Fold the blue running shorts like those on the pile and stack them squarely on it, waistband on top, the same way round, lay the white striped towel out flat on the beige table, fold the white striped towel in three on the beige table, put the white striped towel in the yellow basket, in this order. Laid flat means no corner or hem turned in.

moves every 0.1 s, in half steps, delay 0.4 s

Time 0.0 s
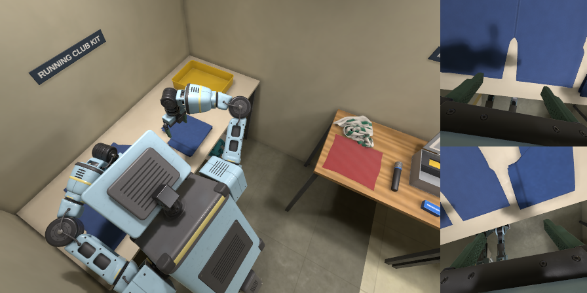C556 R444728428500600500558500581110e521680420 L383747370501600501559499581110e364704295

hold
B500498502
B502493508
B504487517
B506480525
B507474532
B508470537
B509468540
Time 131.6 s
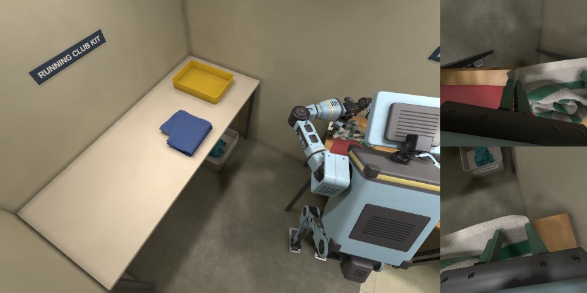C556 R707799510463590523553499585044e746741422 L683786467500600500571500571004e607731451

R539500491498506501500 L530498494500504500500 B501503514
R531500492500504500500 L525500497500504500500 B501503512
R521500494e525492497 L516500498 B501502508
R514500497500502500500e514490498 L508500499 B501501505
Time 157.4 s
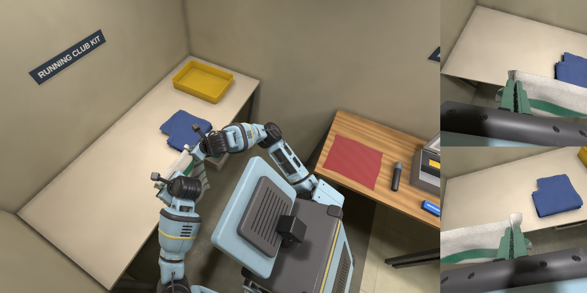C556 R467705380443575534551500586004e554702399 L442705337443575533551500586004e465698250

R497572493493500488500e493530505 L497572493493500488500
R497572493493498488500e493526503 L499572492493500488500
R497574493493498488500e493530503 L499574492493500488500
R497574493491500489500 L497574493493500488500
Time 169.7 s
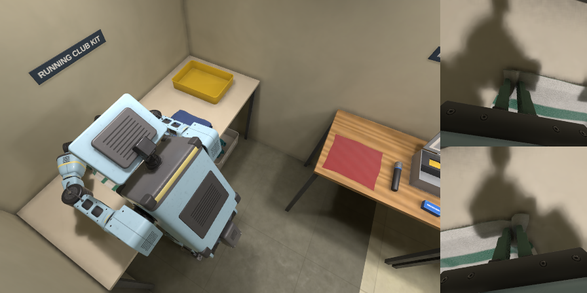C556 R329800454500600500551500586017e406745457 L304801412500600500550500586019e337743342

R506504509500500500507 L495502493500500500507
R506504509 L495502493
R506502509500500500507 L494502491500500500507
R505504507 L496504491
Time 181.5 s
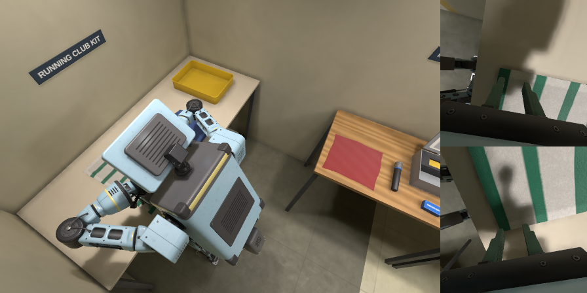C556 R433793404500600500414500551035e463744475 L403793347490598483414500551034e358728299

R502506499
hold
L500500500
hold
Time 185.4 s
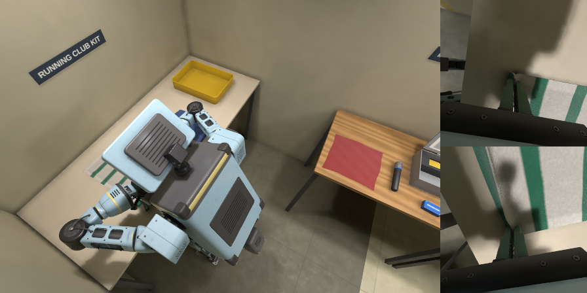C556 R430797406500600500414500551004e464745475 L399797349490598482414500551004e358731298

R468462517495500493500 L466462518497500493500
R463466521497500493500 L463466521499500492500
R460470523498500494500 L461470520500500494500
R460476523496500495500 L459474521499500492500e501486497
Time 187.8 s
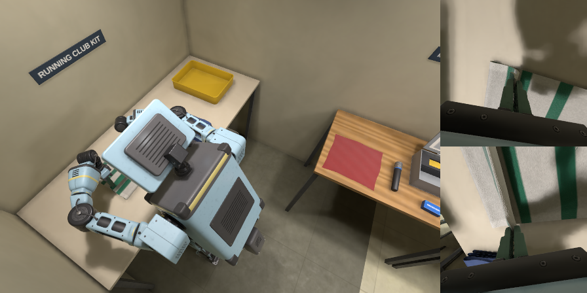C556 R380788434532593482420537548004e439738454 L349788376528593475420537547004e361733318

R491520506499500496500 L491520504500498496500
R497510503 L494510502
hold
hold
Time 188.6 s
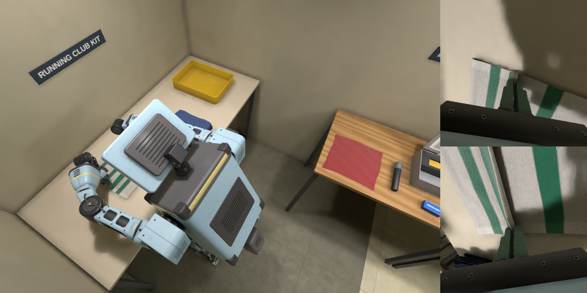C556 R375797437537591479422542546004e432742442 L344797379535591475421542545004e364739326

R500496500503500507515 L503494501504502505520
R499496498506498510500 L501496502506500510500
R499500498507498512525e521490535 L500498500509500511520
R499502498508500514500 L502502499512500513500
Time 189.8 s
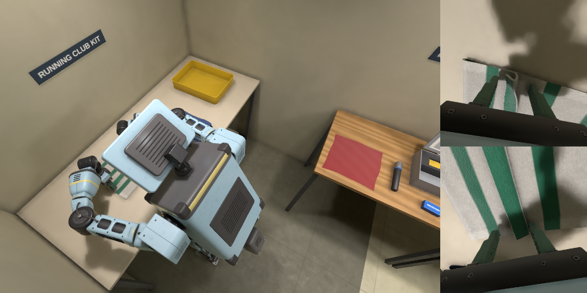C556 R375797436518598490416521549058e440740456 L345797379517598488416521550057e360736313

hold
hold
hold
hold
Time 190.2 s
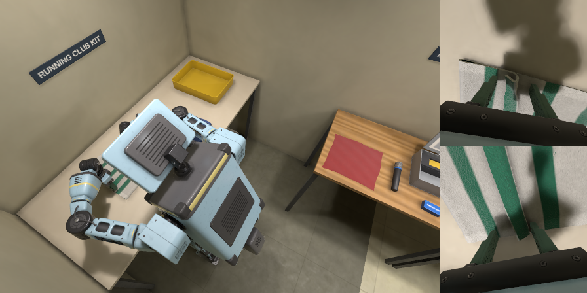C556 R376798436512599493415514550062e444740460 L345797379513599493415515550061e359736309

R500502494501500502500 L506502509503500503500
R497504486504500505500 L510506515505500507500
R494508481506500509500 L515506520504500509500
R492508480506500510500 L516506524506500510500
R491506482506500510500 L514506524507500512500
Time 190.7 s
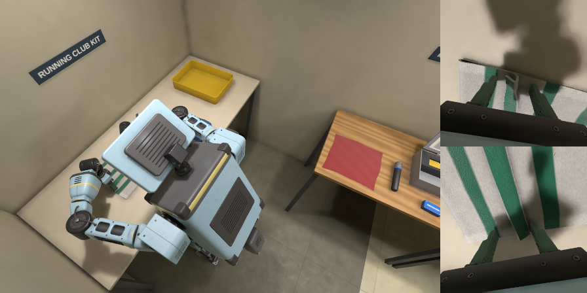C556 R376798436512599493415514550062e444740459 L345797379512599493415514550061e359736309

R490504485504500511500 L510506520507500512500
R488502492504500509500 L503504514506500509500
R488502498 L495502509
R482502503 L487500512
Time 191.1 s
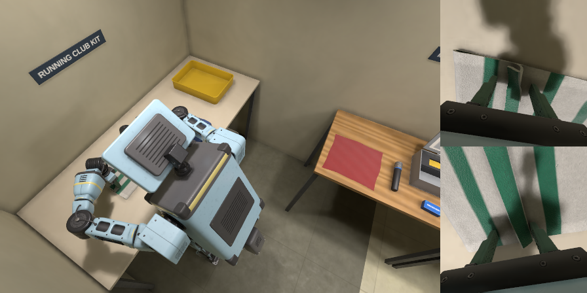C556 R374799431505600498414505551062e444740459 L349799384504600498414505551061e359736310

R477502507 L483500516
R472500511 L478500520
R469500515 L474500521
R470500516 L471500520
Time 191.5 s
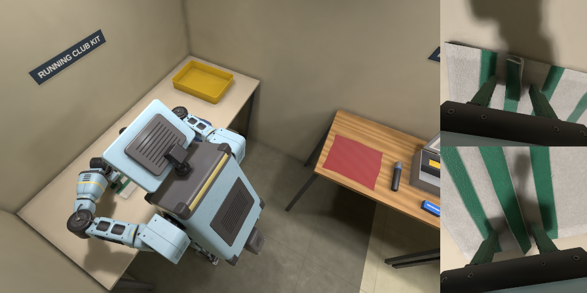C556 R372800431501600500414501551062e443740459 L348800386500600500414500551061e359736310

R472502516 L473502518
R474502515 L477500518
R475500512 L476500516
R476500514 L476500514
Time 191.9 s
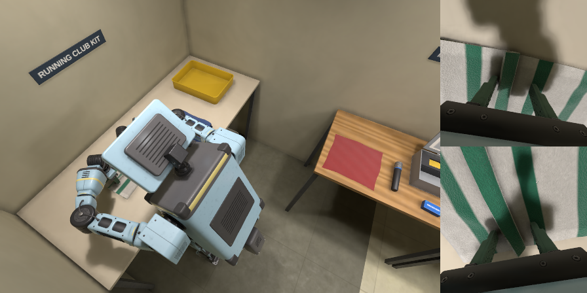C556 R366800433501600499414501551062e440740455 L343800391501600500414500551061e360736315

R477500513 L476502514
R481500512 L479500513
R483500511 L483500511
R486500508 L486500508
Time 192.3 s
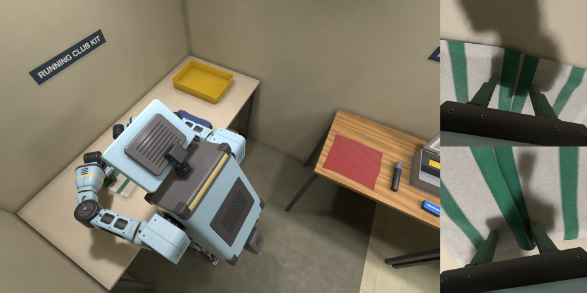C556 R359800437501600499414501551062e435741448 L337800395501600500414500551061e362737322

R489502504 L489502504
hold
L498500501
R500500500
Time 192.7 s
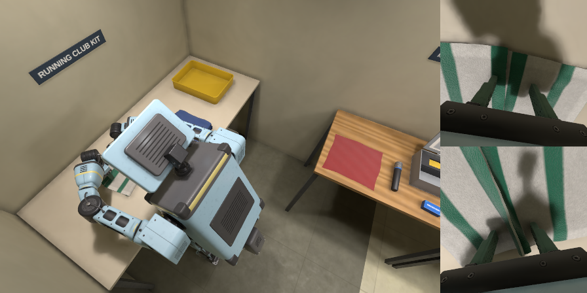C556 R356800439501600499414501551062e432741443 L333800397501600500414500551061e364738327

hold
hold
hold
R500502500
hold
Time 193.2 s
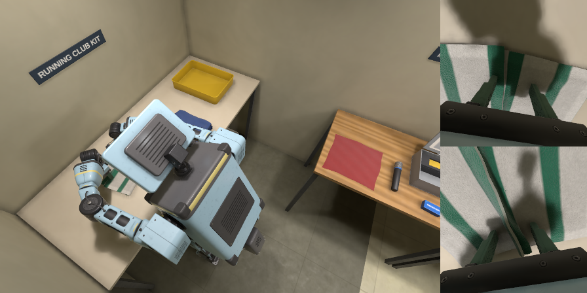C556 R355800439501600500414501551062e432741442 L332800397500600500414500551061e364738327

R500504500500500500506
R502504499
R506504498501500502507
R507502497
R507502497500500500506
R505504496
R505504496500500500506
R507502495
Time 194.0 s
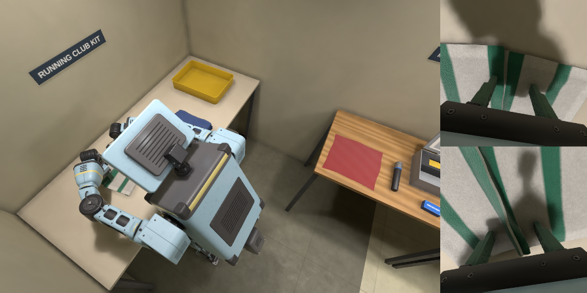C556 R355800439500600500414500551074e432741443 L332800397500600500414500551061e364738327

R507502497500500500506
R507504497
R507502497500500500506
R506502498
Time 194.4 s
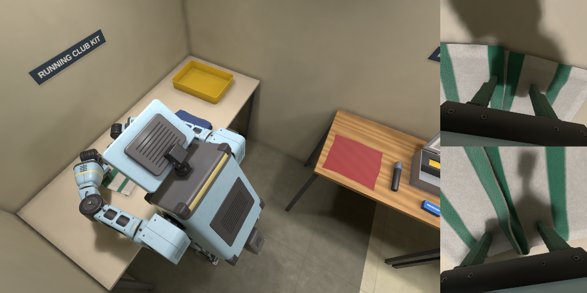C556 R357800438500600500414500550086e434741446 L332800397500600500414500551061e364738327

R505502496500502500506
R507504495
R507502497502500499507
R507502497
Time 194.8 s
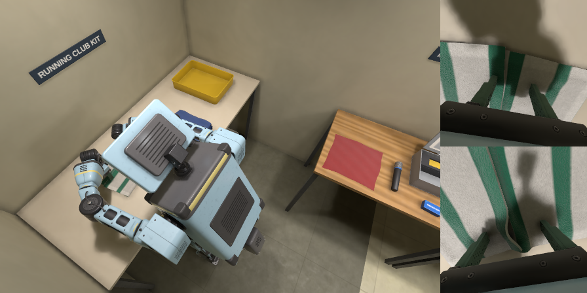C556 R358800437500600499414501550098e434741447 L332800397500600500414500551061e364738327

R506502498501500502500
R504504499
hold
hold
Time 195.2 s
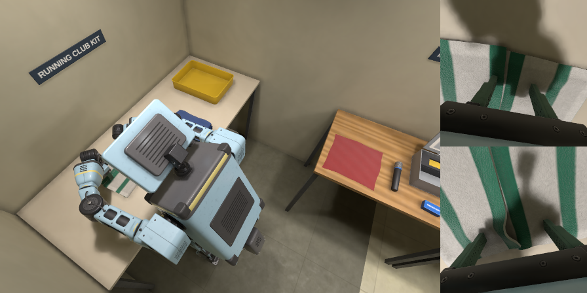C556 R360801436501600500414501551110e435741448 L332800397500600500414500551061e364738327

hold
R500494500 L500494500
R500486500500500500497 L500486500
R500478500 L500478500
R499472503501500502471 L500474500501500502488
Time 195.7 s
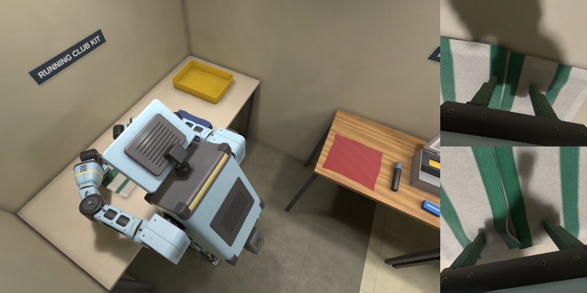C556 R360801436500600500414500551110e436742449 L332800397500600500414500551061e364738327

R494472502 L498474501
R489476504500500500460 L497478499500500500484
R480480508500500500469 L496482495
R474482510500500500471 L493482494500500500496
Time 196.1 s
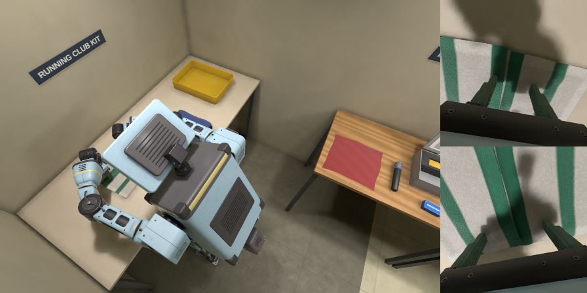C556 R360796436500600500414500551093e436740450 L332796397500600500414500551055e364736327

R477486507 L494486496
R485492506 L497492497
R493496505
hold
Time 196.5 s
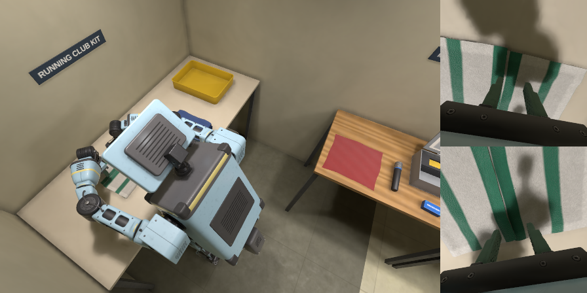C556 R357792437500600500414500551043e435738448 L332792397500600500414500551034e364734326

hold
hold
B504501500
B516503500
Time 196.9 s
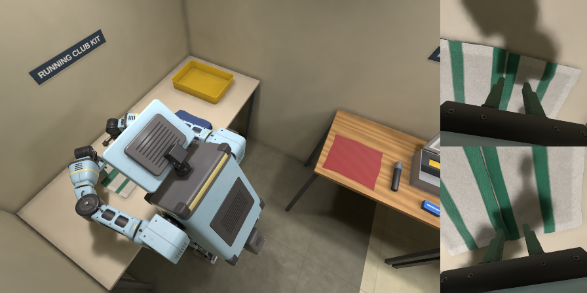C556 R355790439500600500414500551035e432736443 L331790396500600500414499551035e363733326

B532506501
L493506503 B544509502
B551511502
B549510501
R501498497 B541508501
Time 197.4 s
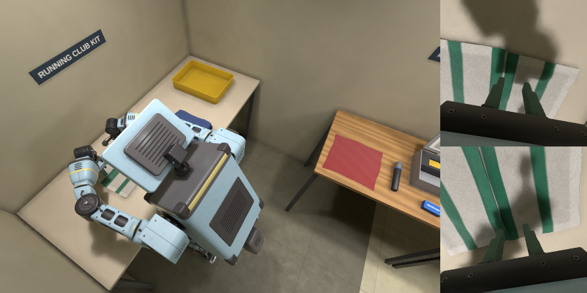C556 R353790439499600500414500551035e429736444 L329789397499600501414499551035e361733327

B526505501
hold
hold
hold
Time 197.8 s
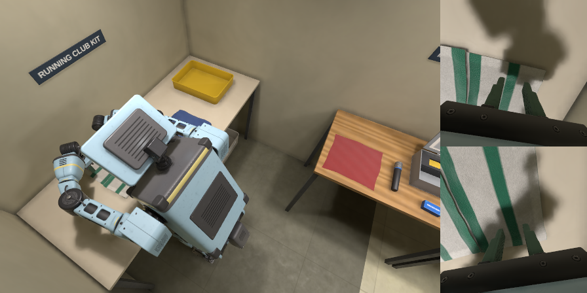C556 R331791446500600500414500550035e409736450 L308791403500600500414500550035e341733333

hold
hold
hold
hold
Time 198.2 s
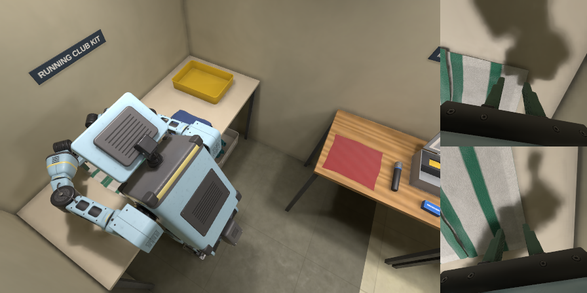C556 R326790447500600500414500550035e402736452 L302790405500600500414499550035e335733335

hold
hold
hold
R503504507 L500504500
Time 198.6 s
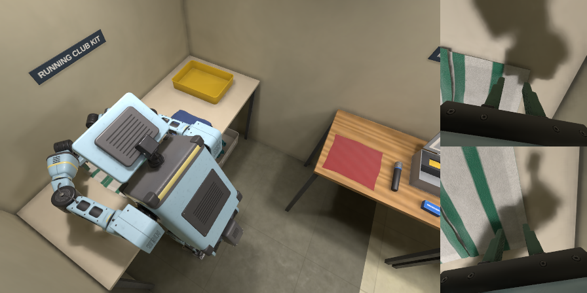C556 R325790448500600500414500550035e402736452 L302790405500600500414499550035e335733335

R508508514 L500508500
R510514520 L498514501
R512516525 L497516503
R513516527 L499516503
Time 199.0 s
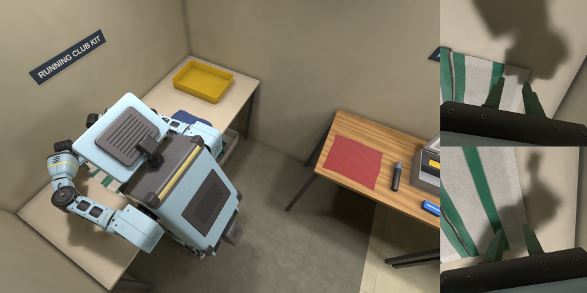C556 R325790448500600500414500550035e402736452 L302790405500600500414499550035e335733335

R513516527 L498516501
R513516527 L497518499
R513516527 L497518499
R512516523 L498514501
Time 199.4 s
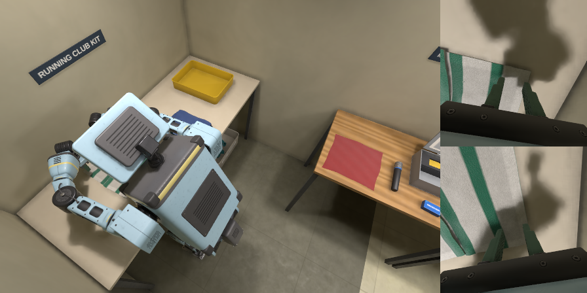C556 R327793451500600500414500550035e404738456 L302793405500600500414500550035e335734336

R510514520 L499512503
R509510516 L499510503499502498500
R505506513 L498508501
L498504501500500500500
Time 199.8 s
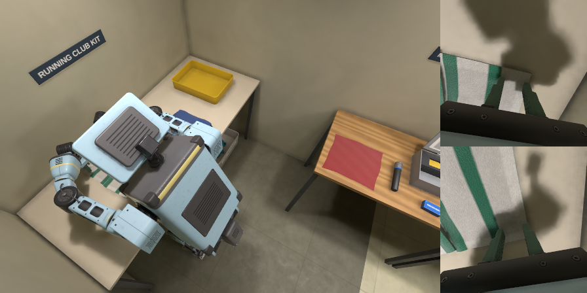C556 R330796457500600500414500550035e407740460 L302797405500600500414500550035e335736336

hold
R500500500
hold
R500502500
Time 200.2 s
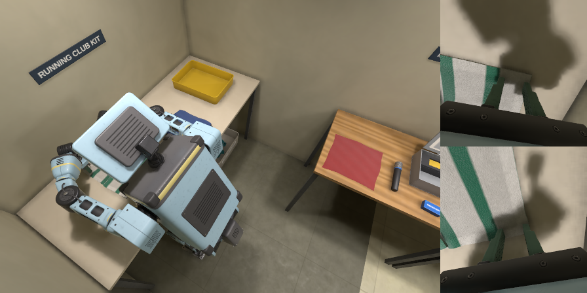C556 R332799461500600500414500550035e409741463 L301799406501600500414500551035e336738337

R500504500 L500502500
R500506500 L500506500
R500508500 L500508500
R500508500 L500508500
R500508500 L500506500
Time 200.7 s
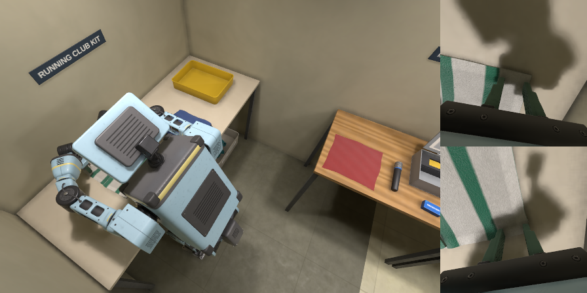C556 R332799461500600500414500550035e409742463 L301799406500600500414500551035e336738337

R500506500 L502506499
R500508500 L500506500
R500508500 L500508500
L500508500
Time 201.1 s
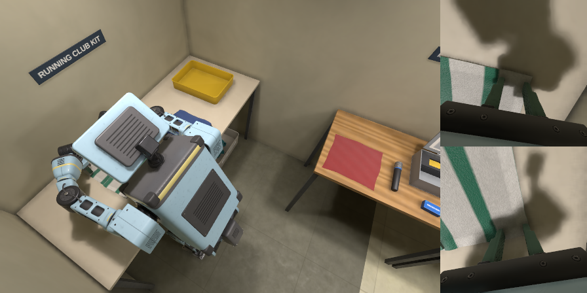C556 R332801462500600500414500550035e409742462 L301801406500600500414500551035e336738337

R500508500 L500508500
L500508500
hold
hold
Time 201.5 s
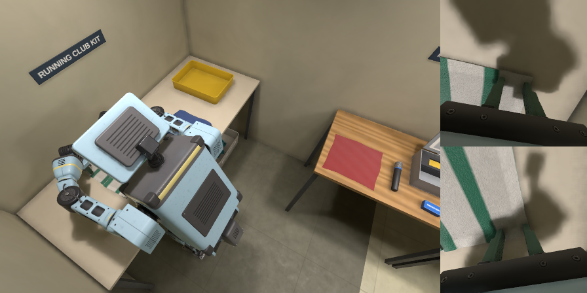C556 R332801462500600500414500550035e409743462 L301802406500600500414500551035e336739337

R500508500500500500493 L500508500500500500493
R503508497 L502508499
R505508496500500500490 L505508496500500500492
R507508497 L507508495
R507508497499502498494 L507508495499500498493
R509508496 L509508494
R509508496499500498495 L509508494497500499495
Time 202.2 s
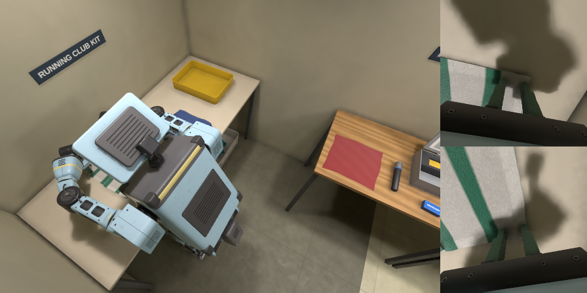C556 R332801461499600500414499550028e410743463 L301802406500600500414499551028e336739337

R509508496 L509508494
R507508497500500500495 L507508495499500498495
R506508498 L505508496
R504508499 L503508497
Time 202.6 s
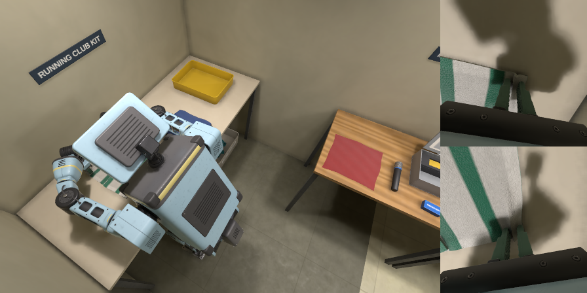C556 R334801460500600500414500551009e411743465 L303802405500600500414500551008e335739335

hold
hold
hold
R503510501
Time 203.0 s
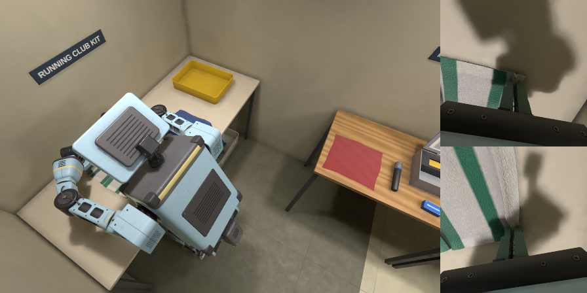C556 R335801460499600500414499551004e412743466 L304802404500600500414500551004e335739334

hold
R502508499
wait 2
R504496500 L503494497
R506480500 L505480496
R507462497 L507462495
R510452494 L512450493501500502500
R514452492503502501500 L516448491500500506500
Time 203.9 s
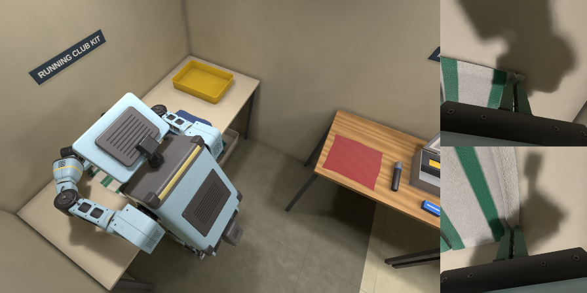C556 R335801459499600500414499550004e412743466 L304802404500600500414500551004e335739334

R516454491504502505500 L517452489499500509500
R521456487505500507500 L521458487500500511500
R526460485506500509500 L526462483501500513500
R530464484506500510500e532478532 L530464484501500513500
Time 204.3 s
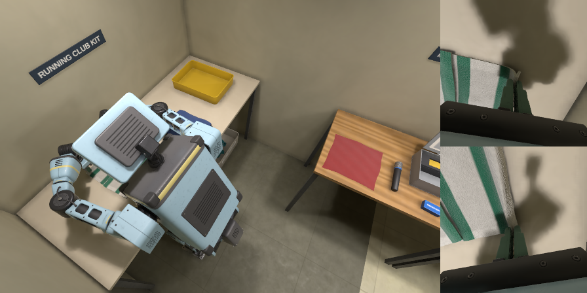C556 R338792458499600501414499551004e414739469 L307792403498600500414498551004e333733329

R530472484506500509500 L528470484500498511500
R523478487502500506500 L523480487499498509500
R515486490501500504500 L518486491500500506500
R509494494 L509494494
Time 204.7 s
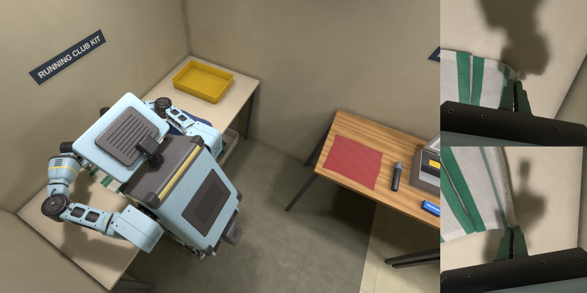C556 R343783455492600505414491551004e420735476 L312783399489599501414490551004e332728323

R504498499501500502500
hold
hold
hold
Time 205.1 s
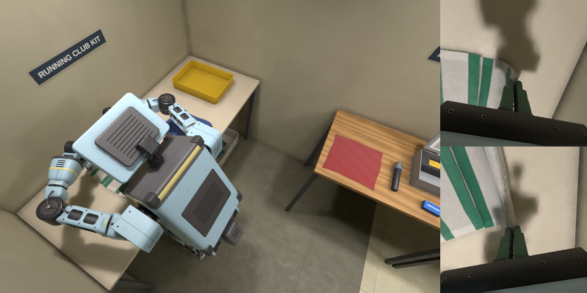C556 R347779453489599507415487551004e424733478 L316779397485599501415486550004e331725320

hold
B499500500
B490500500
B476500500
L505496496501500502500 B460500500
B451500501
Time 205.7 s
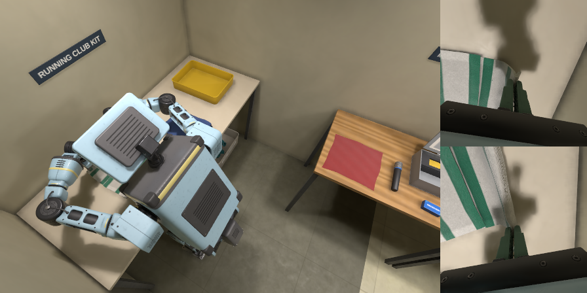C556 R347779453489599507415487551004e424734479 L316779397485599501415487550004e331725320

B449500501
B455500500
B467500500
B483500500
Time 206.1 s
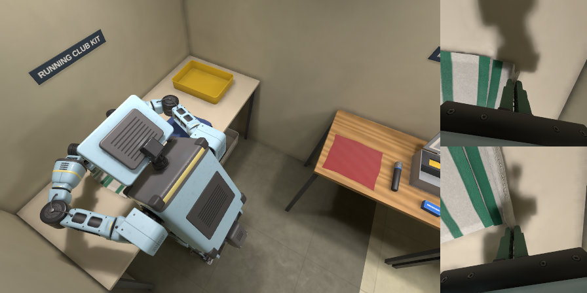C556 R357780447489599507415487551004e437734471 L326780391485599501415487550004e344725312

hold
hold
hold
hold
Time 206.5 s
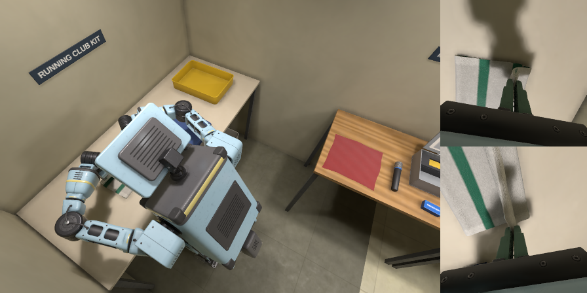C556 R373779437488599507415486550004e450734463 L343779381484599501415486550004e357725304

hold
hold
hold
hold
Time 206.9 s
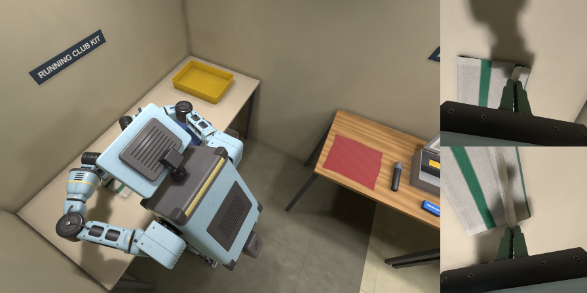C556 R372780438489599507415487551004e449734463 L341780382485599501414487550004e357725304

hold
R507502497502500506500 L507502497502500506500
R514506492506500509500 L515506494502500510500
R522510489507500512500 L522510491502498516500
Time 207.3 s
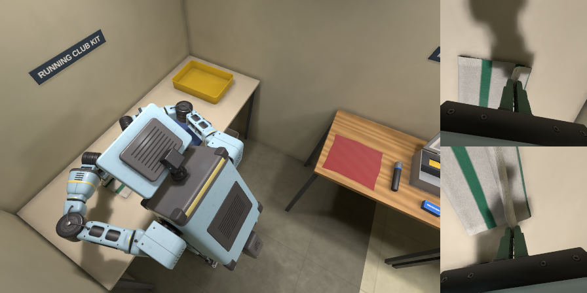C556 R373779438489599507415487550004e449734463 L342779382485599501415486550004e357725304

R525514488509500516500 L523514488504498520500
R525518488509500518500 L523518488505498522500
R524520486509500518500 L523520488504498520500
R523522487511500517500 L523522488504500520500
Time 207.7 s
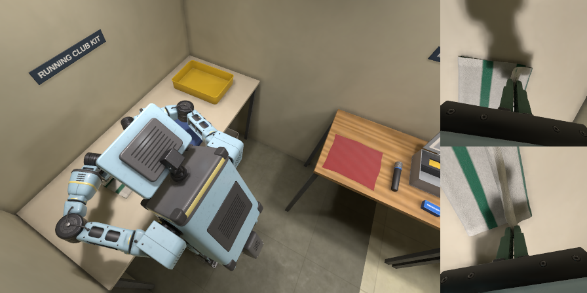C556 R374780437486599509415483550004e451734465 L343780381481598502415483550004e357725303

R522524489510498515500 L522524489504498520500
R522528489508500514500 L520526490505498517500
R520528490508500514500 L520528490504498516500
R516528491507500512500 L515528490503498514500
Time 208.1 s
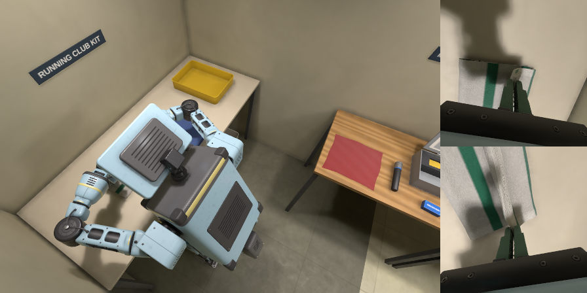C556 R380784434472594516419467548004e459737470 L349784378465593504419467548004e356726300

R512528493506500510500 L513528490501498513500
R509522494506500509500 L510522494502498510500
R507516495 L507518497
R505508496501500502500 L504508499501500504500
